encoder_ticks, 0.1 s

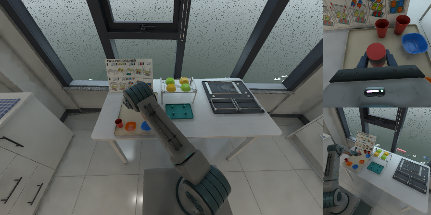R joints -37 64 -7 79 -100 21 -50, 736 318 64, 75 -2 -66, -2 -100 0, 47. Torso joints 531. Base. Camera 2 146 790, 66 -4 -75, -6 -100 0
1630,2776,1967,2942,910,2287,1480,47,531,0,0,2048

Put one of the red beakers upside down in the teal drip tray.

1685,2694,1986,3079,752,2281,1605,45,531,0,0,2048
